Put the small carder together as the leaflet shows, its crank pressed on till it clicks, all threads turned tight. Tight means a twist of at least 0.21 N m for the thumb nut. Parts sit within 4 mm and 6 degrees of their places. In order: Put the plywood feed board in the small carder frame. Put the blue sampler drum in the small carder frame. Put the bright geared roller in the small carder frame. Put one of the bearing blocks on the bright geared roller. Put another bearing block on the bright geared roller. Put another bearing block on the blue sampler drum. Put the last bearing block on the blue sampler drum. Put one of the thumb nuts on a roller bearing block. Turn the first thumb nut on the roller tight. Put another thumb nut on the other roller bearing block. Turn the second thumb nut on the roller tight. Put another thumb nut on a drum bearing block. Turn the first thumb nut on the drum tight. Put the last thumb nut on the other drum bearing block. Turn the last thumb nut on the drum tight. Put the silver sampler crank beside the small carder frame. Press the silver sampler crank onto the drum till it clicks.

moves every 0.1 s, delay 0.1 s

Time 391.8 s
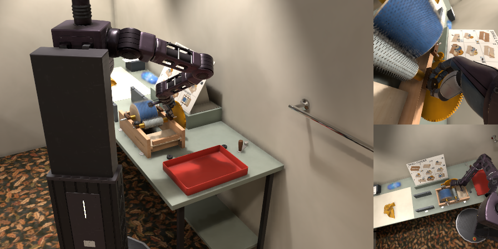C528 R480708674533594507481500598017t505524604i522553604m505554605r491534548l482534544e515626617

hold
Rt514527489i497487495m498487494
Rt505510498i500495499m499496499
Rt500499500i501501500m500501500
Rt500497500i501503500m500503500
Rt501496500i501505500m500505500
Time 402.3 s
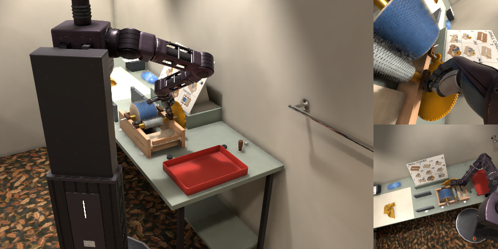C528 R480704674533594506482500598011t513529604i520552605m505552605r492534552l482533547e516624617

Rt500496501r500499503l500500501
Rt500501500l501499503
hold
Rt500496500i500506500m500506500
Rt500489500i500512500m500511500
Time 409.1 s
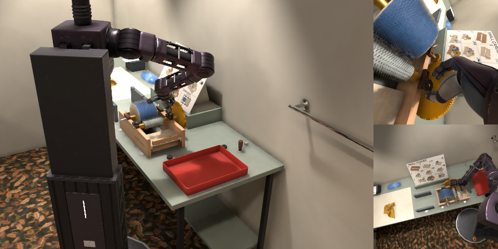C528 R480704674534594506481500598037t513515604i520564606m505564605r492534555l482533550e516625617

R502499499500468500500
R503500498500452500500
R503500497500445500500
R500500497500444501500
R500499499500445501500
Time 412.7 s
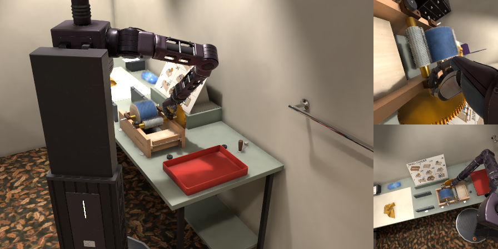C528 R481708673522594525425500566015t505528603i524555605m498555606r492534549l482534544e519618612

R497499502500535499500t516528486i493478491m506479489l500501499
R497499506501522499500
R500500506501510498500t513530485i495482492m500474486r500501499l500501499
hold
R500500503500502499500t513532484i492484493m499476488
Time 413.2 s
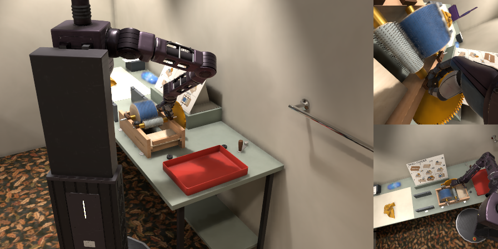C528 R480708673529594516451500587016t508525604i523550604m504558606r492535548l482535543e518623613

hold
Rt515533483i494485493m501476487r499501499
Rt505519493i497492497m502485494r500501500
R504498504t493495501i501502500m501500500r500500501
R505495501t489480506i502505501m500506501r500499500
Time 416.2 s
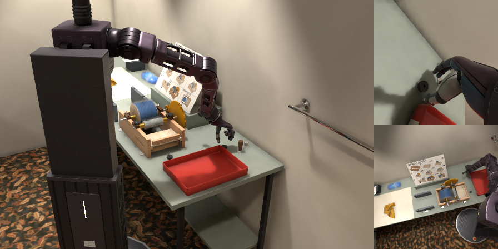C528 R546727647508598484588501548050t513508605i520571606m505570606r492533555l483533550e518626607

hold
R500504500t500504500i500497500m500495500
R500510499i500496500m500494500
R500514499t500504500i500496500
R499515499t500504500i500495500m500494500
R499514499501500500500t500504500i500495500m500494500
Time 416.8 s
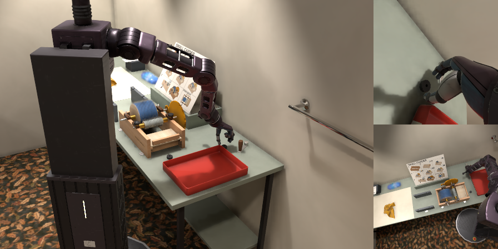C528 R547732647508598484588501548042t513512605i520567606m505565606r492533555l483533550e515631609

R498512500t500504500i500494500m500494500
R499508500t500504500i500494500m500494500
R499505500t500505500i500494500m500494500
Rt500505500i500494500m500494500
Rt500505500i500493500m500494500
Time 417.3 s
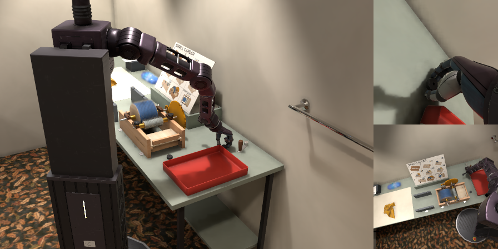C528 R547736647508599485588500548027t513518605i520558606m505555606r492533555l483533550e513634610

Rt500501499i500494499m500498499
Rt500502500i500497500m500497499
Rt500509498i500497499m500496498
Rt501515497i499496499m500494498r500500498l500500498
Ri499495498
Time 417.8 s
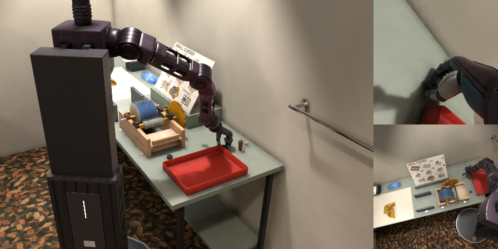C528 R547737647508599485588500548022t513519605i520554606m505553606r492533555l483533550e513634610

R499497500i499494498m499493497r500500497
R499492500l500500498
R498480500500498500500t501513497r500500498e511481496
R495466499500496500500r500500498l501500498
R490456498500490500500t501514497i499493498r500500498l501501498
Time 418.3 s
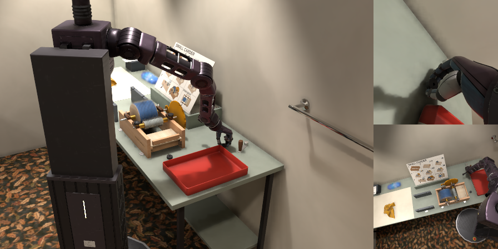C528 R546732647508599485587500550021t513520605i520554605m505553605r492533552l482533547e517628608

R484453496500483500500t501516496m500492497r500500498
R480454495500476500500t501517496i499492498r500500498l500500498
R476457495500473500500r500501498l500500498
R473462497500471500500
R470466498500470501500l500501499
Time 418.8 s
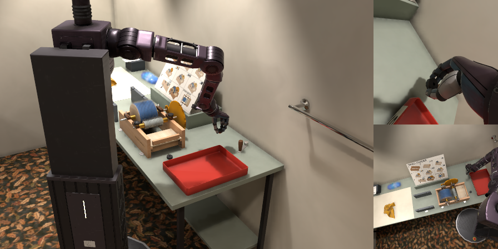C528 R538710645514598489565499576021t513520605i520554606m505553606r492534549l482534544e524608595

R469469499500468501500
R468471500500468501500r499501499
R467473501500468500500
R466475503500468500500
R464476505500468500500
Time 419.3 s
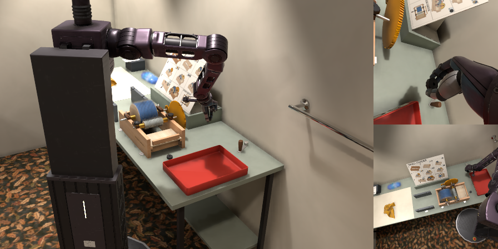C528 R523695645517598497518500598021t513520605i520554606m505553606r491535547l482534543e525596586

R463478508499469501500
R462479510499470501500
R461480514500470501500
R459482518500473500500
R457484522500477500500
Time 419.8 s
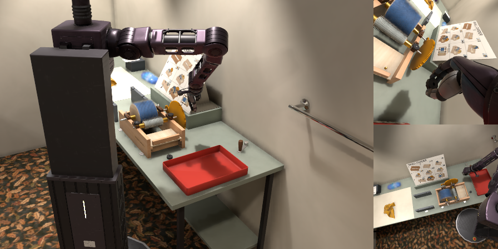C528 R505684650516598506467500594021t513520605i520554606m505553606r491535547l482534543e525591586

R453486530500483500500
R449489539
R447493547500497501500
R452498551i498491497r500501499l500501500e490565534
R457504555e483561544
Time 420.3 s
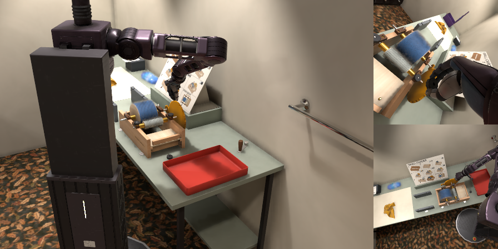C528 R481679667515599508449500586021t513520605i520554606m505553606r491535547l482535543e523612597

R462511558
R467519558
R474526556
R480534549
R488541537
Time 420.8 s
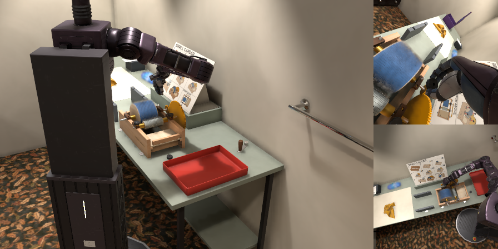C528 R465688695514599508449501586021t513520605i520554606m505553606r491536547l482535543e509636621

R494539522
R498529509
R500516501
R501506499
hold
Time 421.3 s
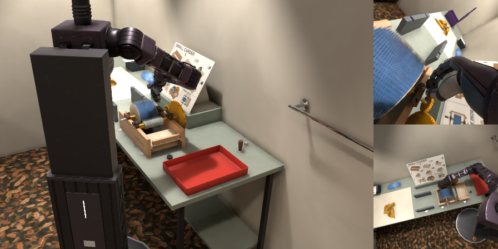C528 R462702703514599508449500586021t513520605i520554606m505553606r491536547l482535543e502642625

hold
hold
R499501500
R500502500
R500503500
R500503500
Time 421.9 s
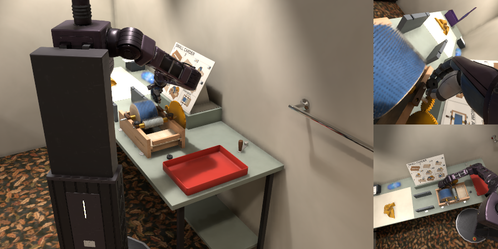C528 R463702704514599509449500586021t513520605i520554606m505553606r491536547l482535543e502642625

hold
R499500500500500499500
hold
hold
hold
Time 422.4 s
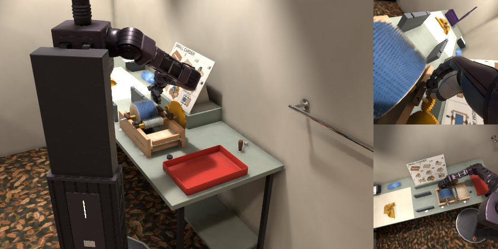C528 R463703704515598509449500586021t513520605i520554606m505553606r491536547l482535543e501642625

R500501500
R500503501
R500504501
R499503501
R499502501
R499501500m500493498r500501500
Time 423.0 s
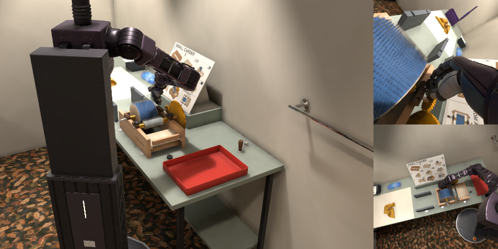C528 R463705704515598509449500586021t513520605i520553605m505552605r491536547l482535543e501643625

R499501500
Rt500513497i499494498m501495499
hold
Rm500495498
hold
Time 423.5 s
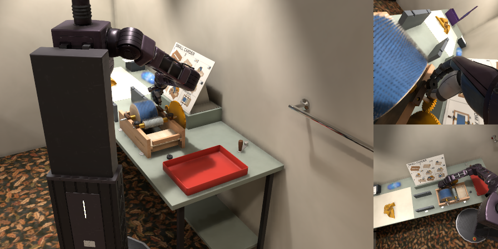C528 R463705704515598509449500586021t512520605i520554605m506553607r492536547l482535543e501643625

hold
R498502500
R499504500
R499505500
hold
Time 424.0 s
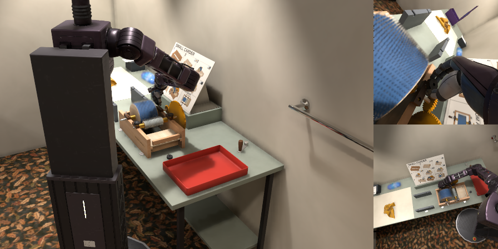C528 R463706704515598509449500586021t512520605i520553605m505553606r492536547l482535543e500643625

hold
R499500500
Rt502515496i499493498m500494497
Rt502516496
R499500500t502512497i499495498m500495498
Rt500504500i500498500m500498500
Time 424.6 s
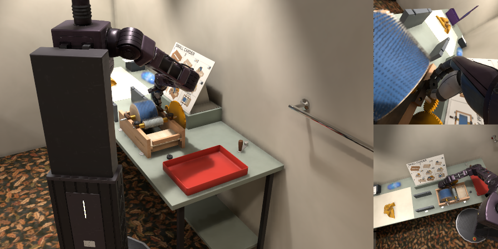C528 R463707704515598509449500586021t513519605i520553605m505553606r492536547l482535543e500644625

Rt499499500i500501500m500501500
Rt499497500i500503500m500503500
Rt499496500i500505500m500506500
Rt500485499i500517500m500520499r500498502l500498502
Rt500479499i500523500m500522500r500499503l500499502
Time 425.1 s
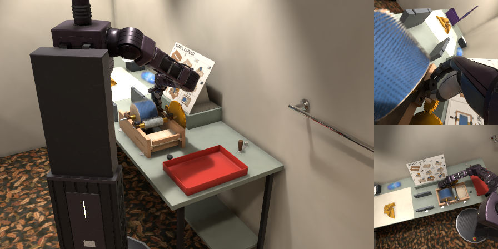C528 R463707704515598509449500586030t512515605i520557605m506557606r492536547l482535543e500644625

Rt500486499m500519499r500498506l501498504
Rr500499503l500499502
Rr500498503
R499499499500499500500t500501500r500499503l500499502
R499498500500498502500r500500502
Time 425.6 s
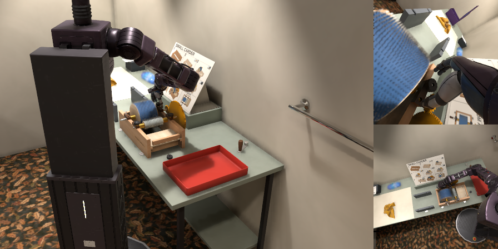C528 R463707704515598509449500586067t512499604i520579605m506579605r492533552l482533547e500644625

R498496501500497506500r500500502l501499502
R497496504499495510500
R496496506499494513500r500500501l500500501
R496499506499494512500
R497503504499496508500
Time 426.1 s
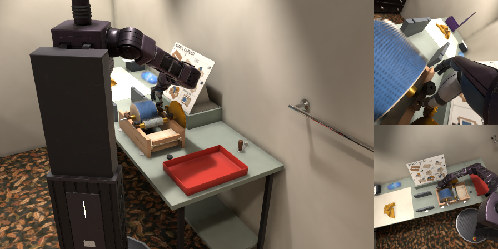C528 R462705706500600508443494582067t512500604i520579605m506579605r492533555l482532549e501640628

R498503502l500501501
hold
hold
hold
hold
R489500501
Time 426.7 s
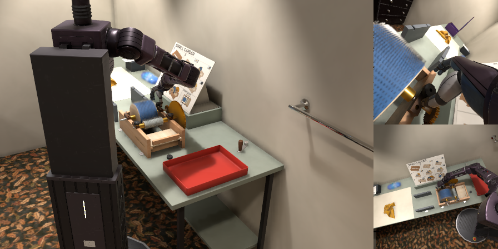C528 R461706707495600507441492581067t512500604i520579605m506579605r492533555l482533550e501640629

R480500503500501501500
R477500509
R482499514
R492499520t500505501
R503499521t498506501
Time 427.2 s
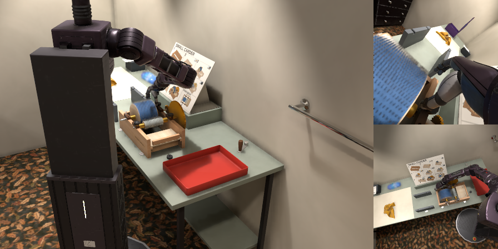C528 R454706710494600507442491581070t515496604i520579605m506579605r492533555l482533550e495643633

R514499515t496506501
R521500506t492504500
R521500494
R516500484t495496499
R505500479t498493499e515496487
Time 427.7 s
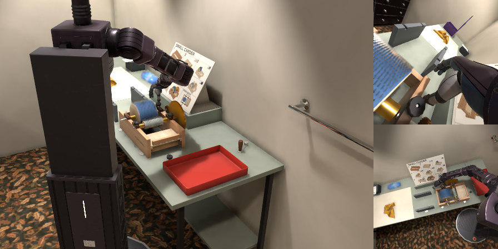C528 R460707715494600507442491581060t510507605i520579605m506579605r492533555l482533550e496641633

R495500479t500492499
R485500485t503492500
R479500493500500500500t507494500
R478499504t509498501
R482499512t510503501
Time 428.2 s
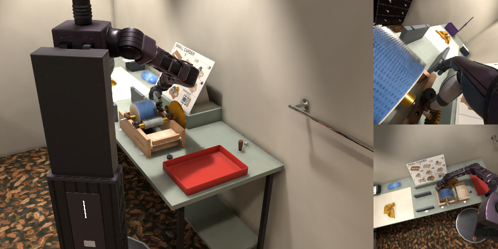C528 R457707708495600507442491581073t507494603i520579605m506579605r492533555l482533550e498642631

R491499520t506506501
R502500521t502508501
R513500515t498508501
R520499507
R521500495t493502500
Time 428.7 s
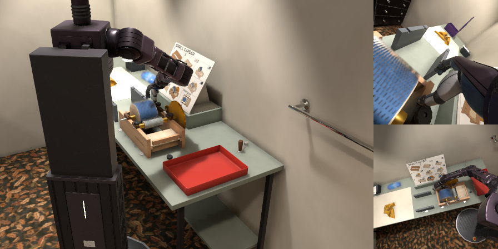C528 R456707715494600507442491581063t522504605i520579605m506579605r492533555l482533550e494641636

R518501485t491496500
R508501478t490490499
R498502476t494483499
R485501482t500483499
R478500492t505488499
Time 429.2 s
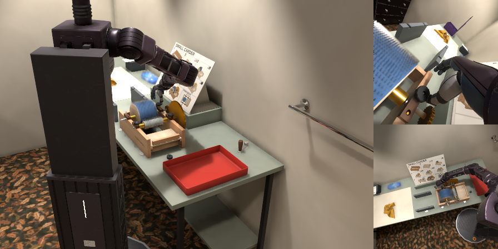C528 R461707709495600507442491581064t505502604i520579605m506579605r492533555l482533550e499641630

R478499505t507494500
R483500514t507499500
R493499519t505503501
R503499520t501507501
R514499515t497508501
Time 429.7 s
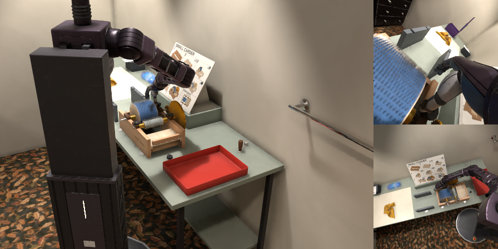C528 R454707712494600507442491581075t519491603i520579605m506579605r492533555l482533550e494642635

R521500508t493508501
R523500497t488506501
R520501487t485498500
R510502479t486491499
R498502476t490484499e513497487
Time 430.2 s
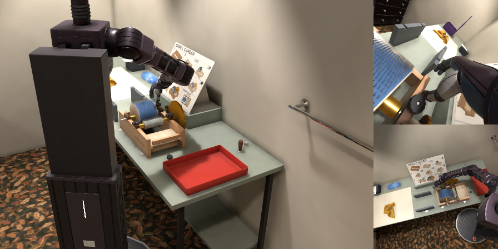C528 R461706714494600508443491581052t512514604i520579605m506579605r492533555l482533550e498641632

R485501481t498483499
R479500492t503487499
R479500504t507494500
R483499513t508499501
R492499520t507504501
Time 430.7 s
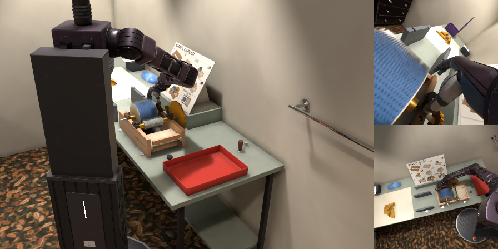C528 R455707708495600507442491581077t508490602i520579605m506579605r492533555l482533550e497642632

R502499522t503508502
R514499517t497510501
R521499508t493509501
R523500497t490506501
R520501486t489498500
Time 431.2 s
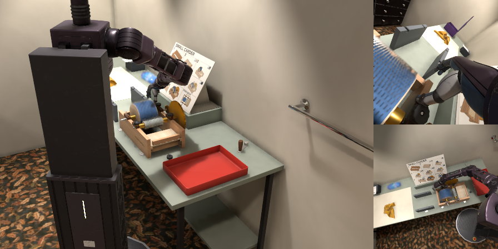C528 R457707716494600507443491581060t522507605i520579605m506579605r492533555l482533550e495641635

R509502478t487492499
R498502476t491485499
R486501481t497483499
R479500491t503487499
R478500504t507493500
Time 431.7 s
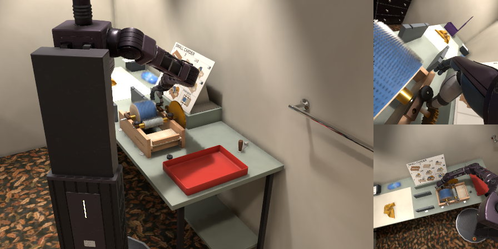C528 R459707708495600507442491581069t502498603i520579605m506579605r492533555l482533550e499641630

R482500513t510499501
R492499520t509505501
R502499522t504509501
R514500517t498509501
R521500508t494508501
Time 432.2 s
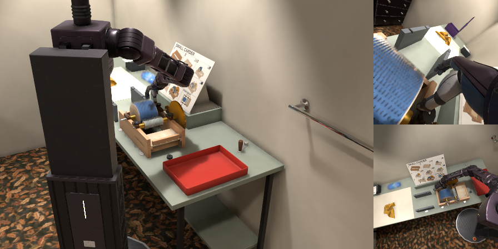C528 R454707714494600507442491581072t523495603i520579605m506579605r492533555l482533550e493642636

R523501496t492505501
R519501485t490498500
R512502476t488491500
R505502473t485481500e518495482
R503503477t485472499
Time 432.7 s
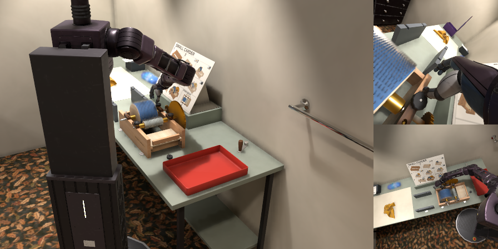C528 R459706712494599508443490581042t517525603i520579605m506579605r492533555l482533550e499640631

Rt490463498
Rt494455497
Rt497449496
Rt499447494
R508502492t502453495i500496500m500496500
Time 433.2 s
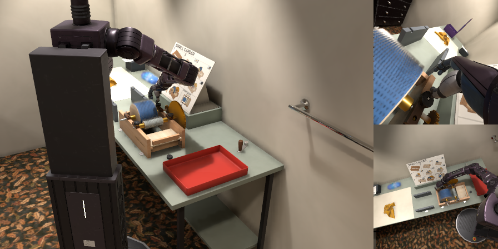C528 R458706710494599509442489581040t508527604i520579605m506579605r492533555l482533550e500640630

R503497495499500499500t503453494
R501492497500500500500t502455494i500496500
R502487496t503458494m500498500
R505487492t504463494
R505494493499500499500t505493498
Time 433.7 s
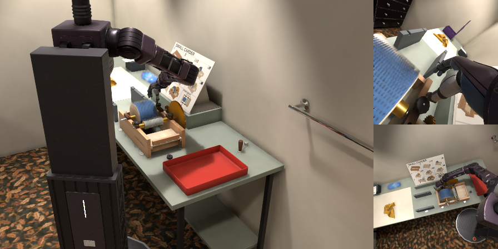C528 R459703709493599509442489581071t510492603i520575605m506575605r492533555l482533550e502639630

R504501497t502514503
R504503497498501499500t500517504
R504503496499501499500t499512502
hold
hold
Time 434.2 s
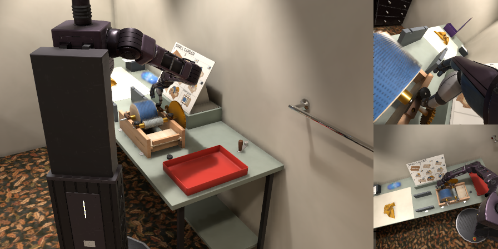C528 R461703707495600507442491581060t513503604i520575605m506575605r492533555l482533550e503638629

hold
hold
Rt500496500i500504500m500504500
R499499499
hold
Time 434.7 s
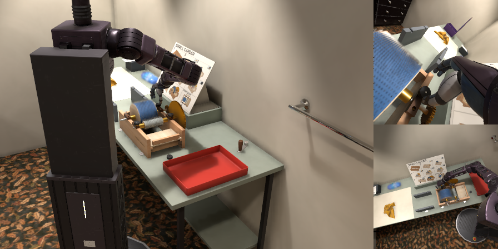C528 R461703707495600507442491581062t513502604i520576605m506576605r492533555l482533550e503638629

hold
R499500499
R499504500
R499508500
R498510499
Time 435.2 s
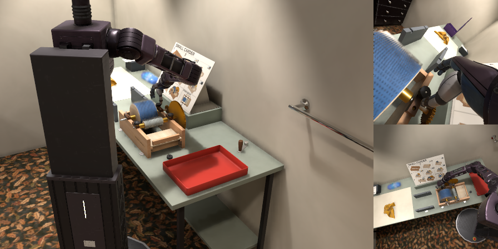C528 R461704707495600508442491581066t513500604i520578605m506578605r492533555l482533550e502639629

R499510499
R499507499
hold
hold
hold
